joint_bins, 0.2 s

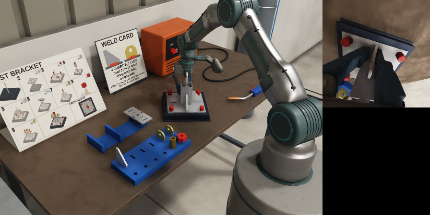R joints 4 51 81 3 54 -159, 652 -36 872, -10 5 -99, -46 -89 0, 17. Torso joints 187. Base. Camera -409 708 1640, 72 -42 -55, -49 -87 1

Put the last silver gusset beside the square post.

128 128 127 128 129 128 48 128 128 128 128
